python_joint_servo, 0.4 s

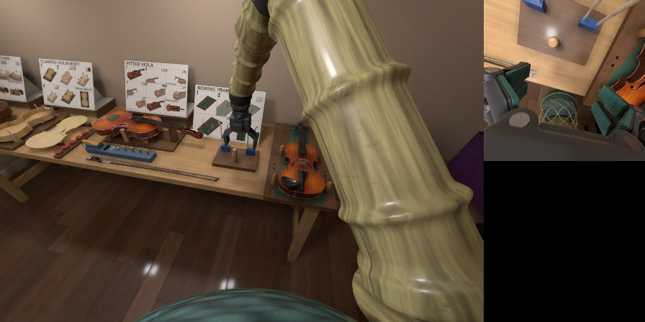R joints 133 -13 3 88 10 -45 21, 819 -63 164, -2 0 -100, -28 -96 1, 112. Torso joints 675. Base. Head -5 43. Camera 133 -8 706, 73 -6 -68, -9 -100 0
arm.servo_j([2.316, -0.235, 0.053, 1.538, 0.168, -0.784, 0.371])
arm.gripper.move(0.112)
torso.move(0.675)
base.move(0.000, 0.000, 0.000)
head.move(-0.087, 0.751)

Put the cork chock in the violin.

arm.servo_j([2.278, -0.231, 0.100, 1.458, 0.108, -0.809, 0.475])
